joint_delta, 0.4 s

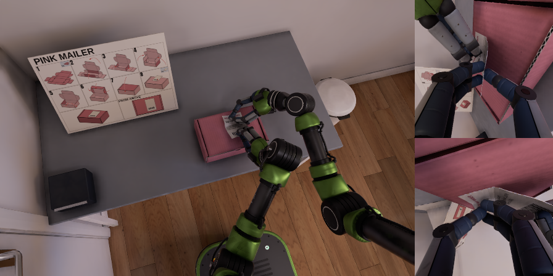R joints -2 18 84 42 -58 -159, 642 -26 855, -1 81 -58, -99 6 11, 0, tips 0 -5 145, 12 4 145, -12 3 146. L joints -40 12 102 -16 -106 45, 563 -30 870, 82 19 -55, -55 -4 -83, 0, tips 0 6 145, 12 -6 146, -12 -7 146. Torso joints 563. Base. Camera 269 222 1770, 32 -14 -94, -27 -96 5

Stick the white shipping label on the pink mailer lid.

R500500486499506492500t500501500i500500501m500498499 L505508501501492494505t500505500i500494500m500495500 T499 B500500500
